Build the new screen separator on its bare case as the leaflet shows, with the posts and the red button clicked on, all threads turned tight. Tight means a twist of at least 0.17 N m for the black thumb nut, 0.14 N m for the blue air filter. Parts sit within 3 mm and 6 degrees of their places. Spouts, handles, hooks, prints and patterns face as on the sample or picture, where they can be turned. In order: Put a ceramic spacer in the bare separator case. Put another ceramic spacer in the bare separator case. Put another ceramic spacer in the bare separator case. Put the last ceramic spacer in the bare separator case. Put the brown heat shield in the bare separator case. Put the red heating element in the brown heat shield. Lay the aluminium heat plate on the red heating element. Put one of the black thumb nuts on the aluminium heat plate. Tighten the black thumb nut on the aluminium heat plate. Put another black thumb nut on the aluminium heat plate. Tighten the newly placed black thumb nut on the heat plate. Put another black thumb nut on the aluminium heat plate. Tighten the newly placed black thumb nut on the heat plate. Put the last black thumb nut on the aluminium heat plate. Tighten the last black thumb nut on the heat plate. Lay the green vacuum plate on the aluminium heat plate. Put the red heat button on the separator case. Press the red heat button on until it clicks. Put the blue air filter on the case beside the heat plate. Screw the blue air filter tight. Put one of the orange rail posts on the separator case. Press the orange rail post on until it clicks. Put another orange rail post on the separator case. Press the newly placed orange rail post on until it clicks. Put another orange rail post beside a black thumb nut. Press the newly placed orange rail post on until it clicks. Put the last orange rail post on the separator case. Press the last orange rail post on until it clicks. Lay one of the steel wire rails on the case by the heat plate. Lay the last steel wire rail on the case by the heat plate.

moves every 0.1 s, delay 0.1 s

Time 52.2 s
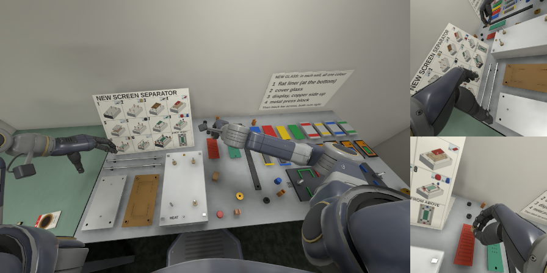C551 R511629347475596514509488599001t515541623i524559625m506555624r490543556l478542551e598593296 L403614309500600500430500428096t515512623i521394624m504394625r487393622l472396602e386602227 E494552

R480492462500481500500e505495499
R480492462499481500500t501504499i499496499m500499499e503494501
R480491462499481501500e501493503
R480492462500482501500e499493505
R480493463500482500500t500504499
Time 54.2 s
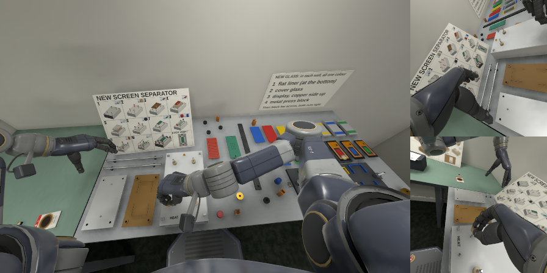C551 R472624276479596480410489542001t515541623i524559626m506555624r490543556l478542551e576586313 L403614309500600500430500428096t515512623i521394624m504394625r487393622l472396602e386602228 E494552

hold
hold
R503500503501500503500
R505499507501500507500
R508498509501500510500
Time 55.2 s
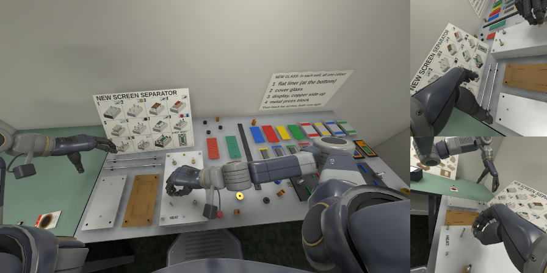C551 R476625284458589484415467541001t515541623i524559626m506555624r490543556l478542551e595590301 L403614309500600500430500428096t515512623i521394624m504394625r487393622l472396602e386602228 E494552

R507512511501500507500t501506498i498494498m501500500
R506513509501500504500
R504514506500500502500
R502514503
R501511502
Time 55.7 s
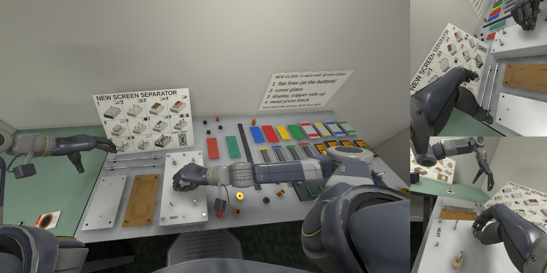C551 R478632289450585485418459540001t516541623i523559626m507555624r490543556l478542551e603591293 L403614309500600500430500428096t515512623i521394624m504394625r487393622l472396602e386602228 E494552

R501509501
R501506500
hold
R501501499
hold
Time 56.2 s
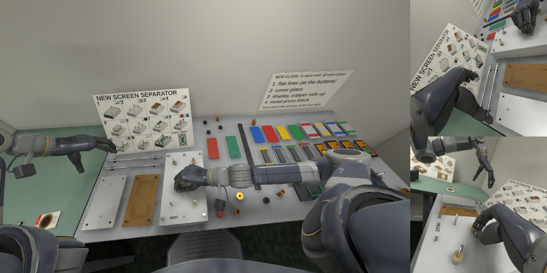C551 R478635290450585485418459540001t516541623i523559626m507555624r490543556l478542551e603593292 L403614309500600500430500428096t515512623i521394624m504394625r487393622l472396602e386602228 E494552

hold
hold
hold
Ri500494498m499498499
R500500499
hold
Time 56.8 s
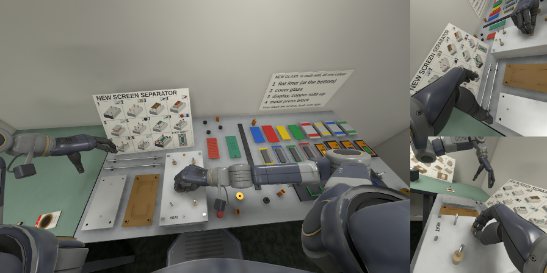C551 R478636290450585485418459540001t516541623i524559626m506554624r490543556l478542551e603593292 L403614309500600500430500428096t515512623i521394624m504394625r487393622l472396602e386602228 E494552

Rt500502500i499496499m500501501r500499501
Rl500500501
Rt501501500i498495499r500499502l501499502
Ri499495499
Rt500496500i499500499m500505500r500499502
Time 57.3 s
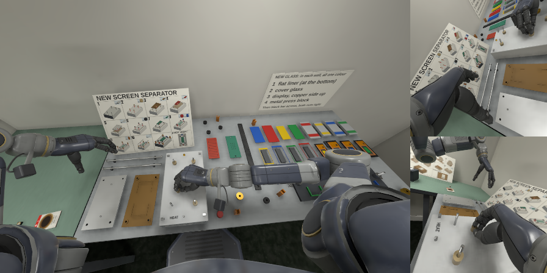C551 R478635290450585485418459540000t515541623i524559626m506554624r490542557l478541552e603593292 L403614309500600500430500428096t515512623i521394624m504394625r487393622l472396602e386602228 E494552

Rt500486501i500508499m500513501r500497503l500500502
Rt500480501i501514499m500518501r500499506l500499505
R501499499501500499500t500479502i500513500m500514501
R501498499502501496500t499479501r500500504l500500503
R500496499502501492500t498480501r500500502l500500502
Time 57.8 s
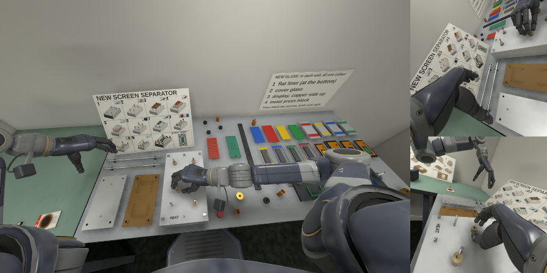C551 R478635290451586485418460540027t517531623i524573625m506572625r490541564l478540558e603593292 L403614309500600500430500428096t515512623i521394624m504394625r487393622l472396602e386602228 E494552

R498494498503501487500t497481501r500500502e482491523
R497492498504502484500t497485501e473488531
R496491497505502483500t498493501l501499501
R495491496505502484500t500506500
R495491496505502484500t501510500
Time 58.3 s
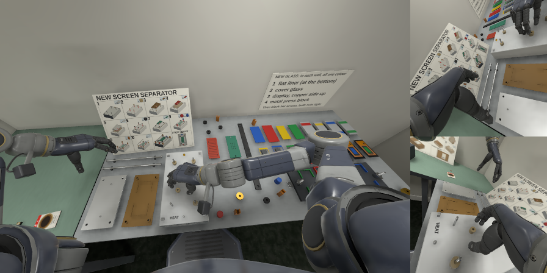C551 R477631290475597493411480541049t514509624i524574625m506574626r490540566l479539560e591588305 L403614309500600500430500428096t515512623i521394624m504394625r487393622l472396602e386602228 E494552

R496492497505501484500
R496493497504501486500
R497495497503501490500t500502500
R499497498502501495500
R501499499
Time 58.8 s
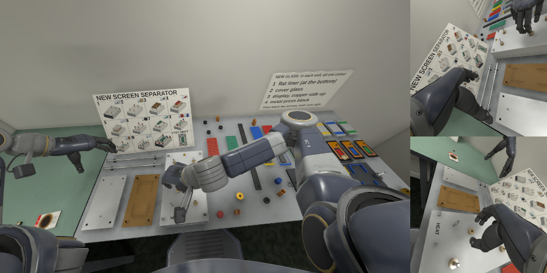C551 R476628289498600500409498542040t515519624i524574625m506574626r490540566l479539560e570579317 L403614309500600500430500428096t515512623i521394624m504394625r487393622l472396602e386602228 E494552

hold
hold
R501504499t500504500i500496500m500495500
R500509500500499499500t500505500i500495500
R500513500i500495500m500494500
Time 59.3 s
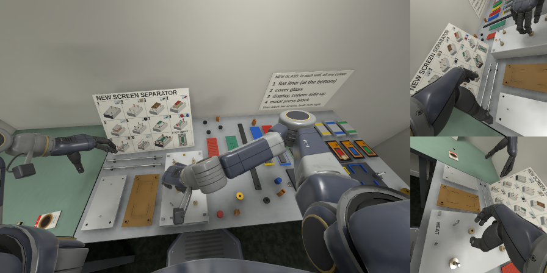C551 R476629289499600500409499542035t515521624i524572625m506571626r490540566l479539560e569580317 L403614309500600500430500428096t515512623i521394624m504394625r487393622l472396602e386602228 E494552

R500515500t500504500i500495500m500494500e501505498
R501512499t500504500i500495500m500494500
R501507499t500504500i500495500m500494500
R501503499t500505500i500495500m500494500
Rt500505500i500495500m500494500
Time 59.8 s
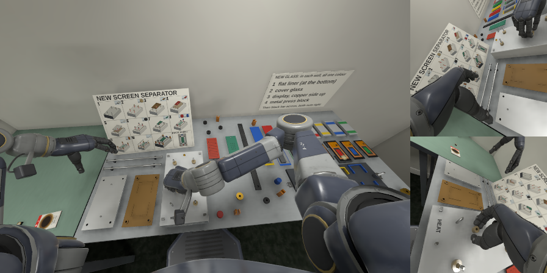C551 R476636289500600500409500542020t515528624i524564625m506562626r490540566l479539560e569583316 L403614309500600500430500428096t515512623i521394624m504394625r487393622l472396602e386602227 E494552

Rt500505500i500495500m500495500
Rt500505500i500495500
Rt500501499i500499499m500499499
Rt500506498i499498499m500497498r500500499l500500499
Rt501511496i499496498m500495497r500500497l500500497
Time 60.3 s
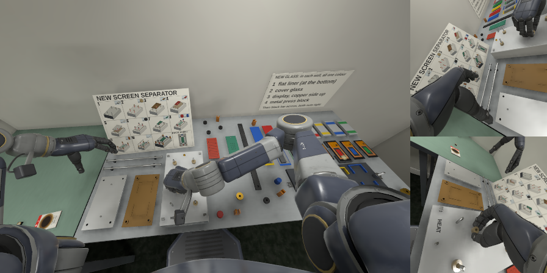C551 R476636289500600500409500542012t515531625i524559625m506557626r490540566l479539560e569583316 L403614309500600500430500428096t515512623i521394624m504394625r487393622l472396602e386602227 E494552

R501496499t501513496i499494498m500494497
R501492499r500500497l501500497
R501485499r500500497l501501497
R501479498r500500497
R499475492r500500497l500500498e491487506
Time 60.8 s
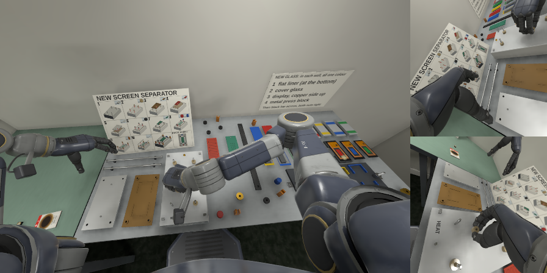C551 R476631289500600500409500542009t516533624i524559625m506556625r490540561l479540555e569581317 L403614309500600500430500428096t515512623i521394624m504394625r487393622l472396602e386602227 E494552

R496476485r500500497l500500498e482488507
R494483478e475494506
R493492475e470499503
R494499478r499501498l500501498e475503501
R496504484e483505500
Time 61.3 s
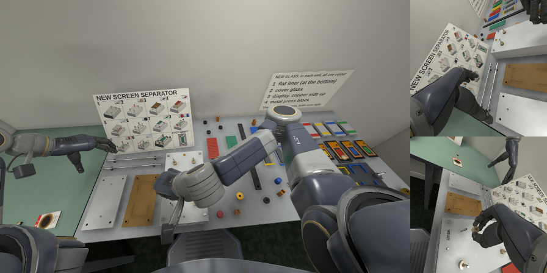C551 R473622279500600500409500541009t516533624i524559625m506556625r490540558l479540553e558577320 L403614309500600500430500428096t515512623i521394624m504394625r487393622l472396602e386602228 E494552

R499505491
R501504497m500495498r500502499l500501499
R501502499
hold
hold
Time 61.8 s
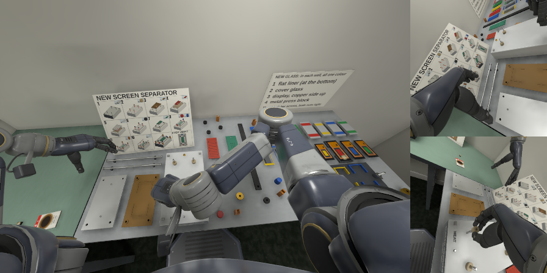C551 R472624276500600500409500542009t516533624i524559625m507556625r490542556l478542551e553578319 L403614309500600500430500428096t515512623i521394624m504394625r487393622l472396602e386602228 E494552

R501501499
R501503499
R501504499
R501504500
R501505499
R501505499
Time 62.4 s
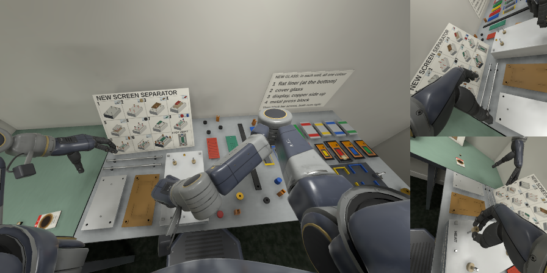C551 R472626276500600500409500542009t516533624i524559625m507556625r490542556l478542551e553579319 L403614309500600500430500428096t515512623i521394624m504394625r487393622l472396602e386602228 E494552

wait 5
R501499499
hold
hold
R502504499
R502510499
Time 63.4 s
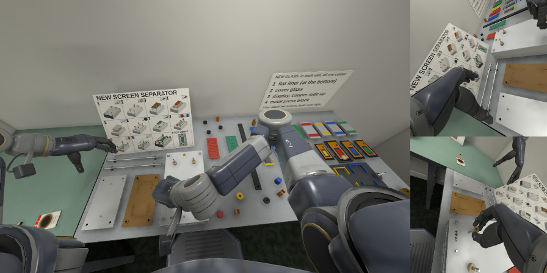C551 R472627276500600500409500542009t516533624i524559625m507556625r490542556l478542551e554580319 L403614309500600500430500428096t515512623i521394624m504394625r487393622l472396602e386602228 E494552

R501516499499501500500
R501518499e504508497
R501514499500500501500e503504498
R501508499
R501504499
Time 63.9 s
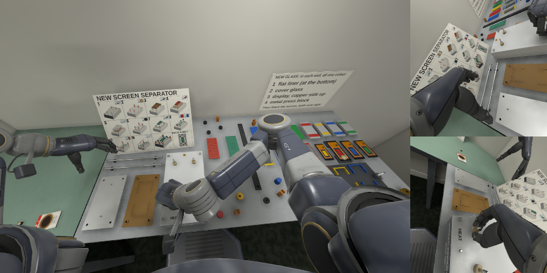C551 R472635276500600500409500542009t516533624i524559625m507556625r490542556l478542551e555584318 L403614309500600500430500428096t515512623i521394624m504394625r487393622l472396602e386602228 E494552

hold
hold
R501499499t501508498m499496499
R501498499t500503499i500498499m500499499
R501496499t500499500i500501500m500501500
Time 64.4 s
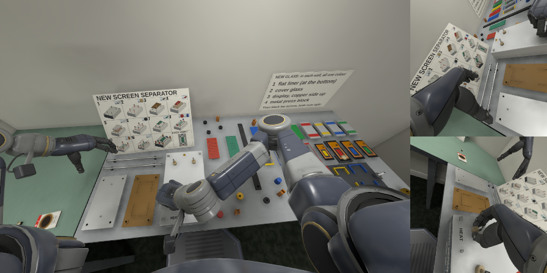C551 R472636276499600500409500542009t516533624i524559625m507556625r490542556l478542551e556584318 L403614309500600500430500428096t515512623i521394624m504394625r487393622l472396602e386602228 E494552

R501492499t500498500i500502500m500502500
R501484499t500497500i500504500m500503500
R501478499t500496500i500504500m500504500
R501476499t500495500i500506500m500510500r500500503l500499503
R501477499r500499504e496486504
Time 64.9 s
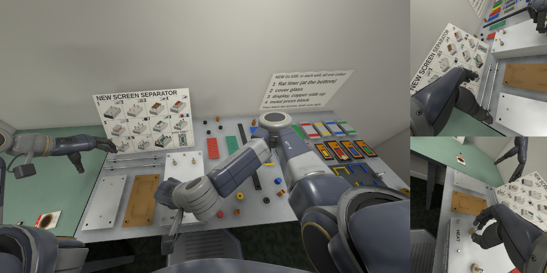C551 R472630276499600500409500542016t515530624i524562625m506559625r490542556l478542551e555582318 L403614309500600500430500428096t515512623i521394624m504394625r487393622l472396602e386602228 E494552

R501483499r500498507l501498506
R501490499i500502500r500499504l500499503
R501495499r500500503
Rr500500502l500500502
Rr500500502
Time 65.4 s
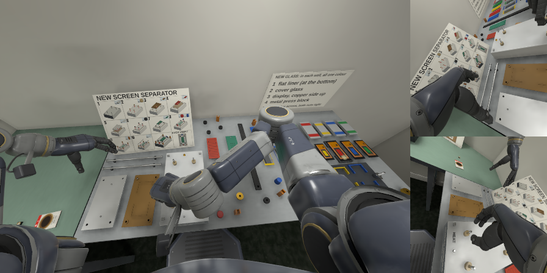C551 R472621276499600500409500542027t515526624i524568625m506568625r490541563l478540556e553577320 L403614309500600500430500428096t515512623i521394624m504394625r487393622l472396602e386602228 E494552

Rr500500502
Rl501500502 B499500500
Rr500499501 B490500500
B475500500
B461501500
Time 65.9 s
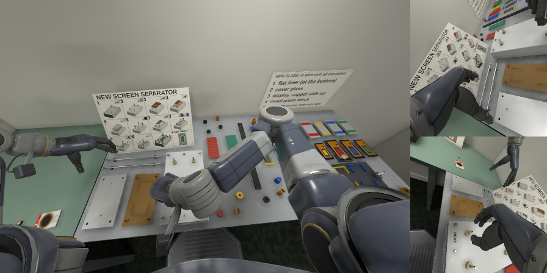C552 R472622275500600499409500542028t515526624i524568625m506568625r490540566l479539559e553577319 L403615308500600499430499428096t515512623i521394624m504394625r487393622l472396602e386602227 E494552

B453501500
B454501500
B464500500
B481500500
hold
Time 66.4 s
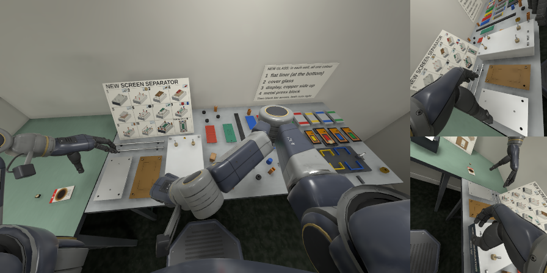C551 R472621277499600500409499542028t515526624i524568625m506568625r490540566l479539559e553578324 L403614310500600501430500428096t515512623i521394624m504394625r487393622l472396602e386602232 E494552

hold
hold
hold
hold
hold
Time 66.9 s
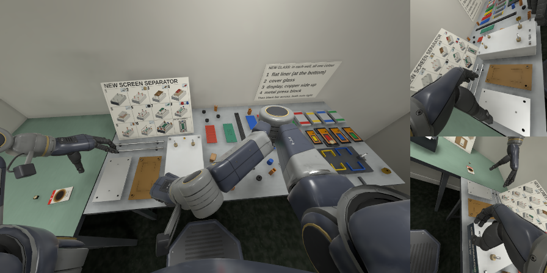C551 R472621276500600499409500542028t515526624i524568625m506568625r490540566l479539559e553577319 L403614309500600500430500428096t515512623i521394624m504394625r487393622l472396602e386602227 E494552

hold
hold
R501500501
hold
R501499498
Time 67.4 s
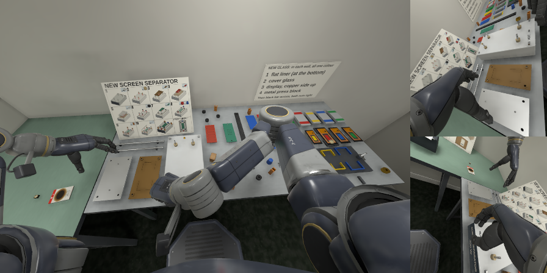C551 R472621276499600499409500542028t515526624i524568625m506568625r490540566l479539559e553577319 L403614309500600500430500428096t515512623i521394624m504394625r487393622l472396602e386602227 E494552

Li501500500r500511501l500502501
Li502500500m501500500r500542494l502524507
Li502500500m502500500r502563467l506554496
Lr503550448l507560468
Ll505538455
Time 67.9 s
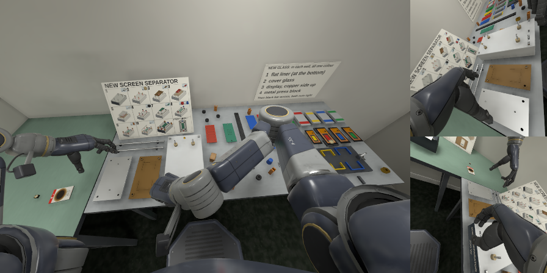C551 R472621276499600500409500542028t515526624i524568625m506568625r490540566l479539559e553577320 L403614309500600500430500428096t515512623i523395624m505394625r488451602l476439605e386602228 E494552

Ll501511465
Ll500500486
Rt500498500i499502500m500502500 Lt500499500i501502501m500501500r500499495l500499494
R498501500t500489500i499510500m500510500 L503500500500499500500t500491501i501512501m500509500
R493503501501500501500t500482500i500517500m500518500 L505502502500497501500t500489501i500514501m500512500
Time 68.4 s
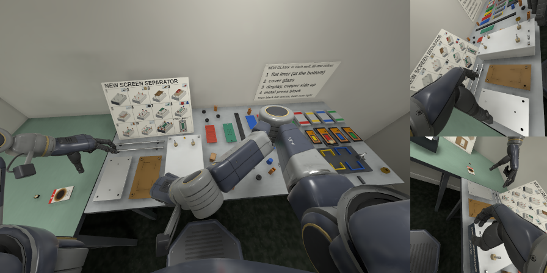C551 R472621276499600500409500542030t515524624i524570625m506570625r490540566l479539559e553577320 L403614309500600500430500428096t515511623i524396625m506395625r490460568l478462561e386602228 E494552

R484507503501501503500 L509506505499494502500t500486501i500511500m500512500
R473511506502502504500t500491500m500508500 L513510509498490502500t500488500i500503500m500512500
R464515509503502505500e478509496 L518513512498487503500t500494500i500504500m500505500
R457518510503502506500e475510495 L521516515497484504500t500496500i500504500m500505500
R454520510503502507500e473513492 L523518516496482504500
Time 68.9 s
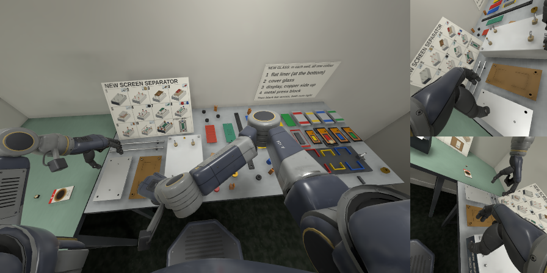C551 R457627280493600503411493544064t515507624i524586625m506586625r490540566l479539559e546581318 L409620314496600496444495417068t515494624i524411626m506411625r490460566l479461560e387605229 E494552

R453521511504503507500e472515490 L523518516496483504500t500495500i500499500
R456521511504503507500e475515489 L523518516496483504500t500487499i500503500m500505499r500500497l501499498
R459521509504502507500e477514488 L524519516496482504500t500501500i500501500m501500500r499500500l500499500
R467520507503502506500e481512489 L524519516496482503500r500500501
R477518505502501504500 L523518516496483502500r500500501l500500501
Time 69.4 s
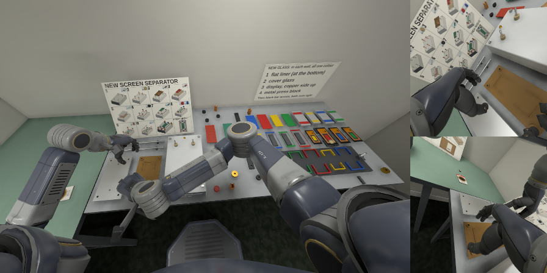C551 R432639286483598510414480547064t515507624i524586625m506586625r490540566l479539559e531588313 L421630323492599485475484405058t515488624i524414626m506415625r490460565l479461559e389607240 E494552

R487513503 L521519515496483502500m500499500
R495508501501500502500 L519520514496484502500
L516518511497488502500
R501500499 L512516507498492501500
L507512504499495501500
